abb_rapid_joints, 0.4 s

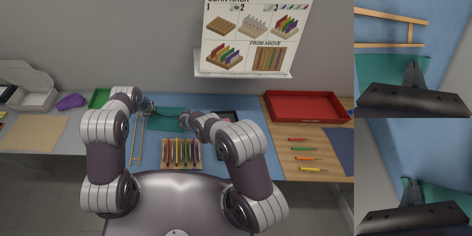R joints -27 54 70 27 -123 22 55, 578 -4 831, 70 1 -72, -72 1 -70, 2. L joints 4 52 51 49 23 4 -117, 582 217 837, 41 0 -91, 91 0 41, 2. Torso joints 813. Base. Head 5 57. Camera 13 7 1675, 54 4 -84, 8 -100 0
T_ROB_R: MoveAbsJ [-26.9,54.2,69.8,26.7,-122.5,21.5,55.0], vmax, fine, tool0;
T_ROB_R: g_MoveTo 1.9;
T_ROB_L: MoveAbsJ [3.7,51.9,51.0,49.3,23.4,3.7,-116.9], vmax, fine, tool0;
T_ROB_L: g_MoveTo 2.4;
Set_torso [812.5];
Set_base [0.0,0.0,0.0];
Set_head [4.6,57.2];

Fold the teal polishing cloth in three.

T_ROB_R: MoveAbsJ [-27.1,53.5,70.5,26.8,-122.7,21.7,55.3], vmax, fine, tool0;
T_ROB_R: g_MoveTo 0.0;
T_ROB_L: MoveAbsJ [3.7,51.6,50.8,49.7,23.3,3.7,-116.7], vmax, fine, tool0;
T_ROB_L: g_MoveTo 0.7;
Set_head [4.7,57.2];
